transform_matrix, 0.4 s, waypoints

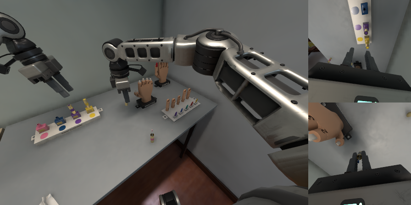R 519 -5 103, 4 -2 -100, -100 -1 -4, 13. L 541 216 171, -3 -25 -97, 100 -1 -3, 34. Base. Head -16 41. Camera 121 -23 402, 73 -21 -65, -27 -96 0
right matrix: 0.009 -0.999 0.037 0.519 -1.000 -0.009 -0.018 -0.005 0.018 -0.037 -0.999 0.103; gripper: 0.013
left matrix: 0.001 0.999 -0.034 0.541 0.969 -0.010 -0.246 0.216 -0.246 -0.033 -0.969 0.171; gripper: 0.034
base: 0.000 0.000 0.000
head: -0.278 0.709

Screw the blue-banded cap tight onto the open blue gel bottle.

right matrix: 0.253 -0.958 0.132 0.509 -0.865 -0.164 0.474 -0.006 -0.433 -0.234 -0.871 0.157; gripper: 0.000
left matrix: -0.741 0.671 -0.035 0.530 0.591 0.626 -0.508 0.180 -0.319 -0.397 -0.860 0.186
head: -0.277 0.709
